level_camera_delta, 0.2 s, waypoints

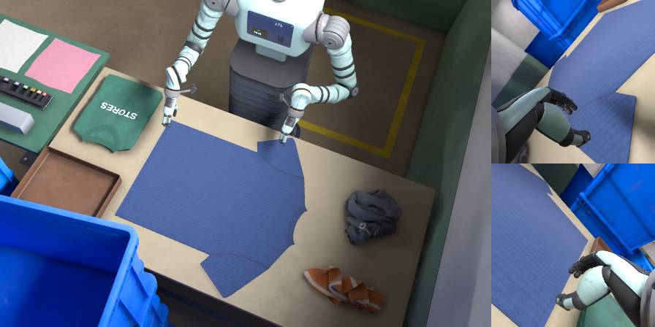R -225 1757 1141, 0 100 0, -38 0 -93, 42, tips 13 13 104, 18 67 105, 3 69 105. L 246 1758 1073, 0 100 0, 37 0 93, 42, tips 13 -13 104, 18 -67 105, 4 -69 105. Base. Camera 2671, 4 88 47, 100 -5 0

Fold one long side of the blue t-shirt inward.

R498529514500500500502t500498500i500500500m500500500 L510526506500500501502t500502500i500500500m500500500 B500500500
